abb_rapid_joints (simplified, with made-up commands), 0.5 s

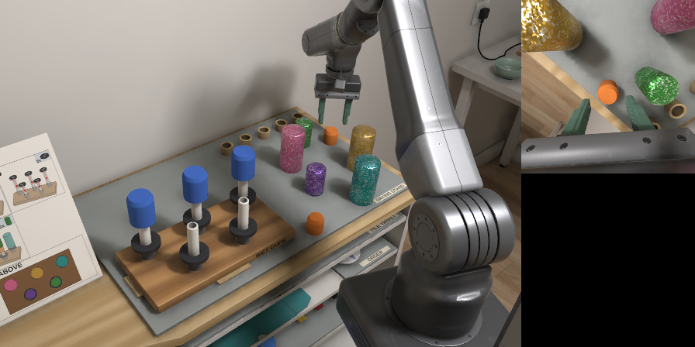R joints 3 58 64 0 58 17, 677 -95 82, 0 0 -100, 34 94 0, 52. Torso joints 532. Base. Camera -401 497 839, 74 -27 -62, -32 -95 3
MoveAbsJ [2.7,58.4,63.6,-0.1,58.0,17.4], v10, fine, tool0;
g_MoveTo 52.1;
Set_torso [531.9];
Set_base [0.0,0.0,0.0];

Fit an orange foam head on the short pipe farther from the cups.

MoveAbsJ [2.7,62.7,63.8,-0.1,53.4,17.4], v100, fine, tool0;
Set_base [0.1,-0.2,0.0];
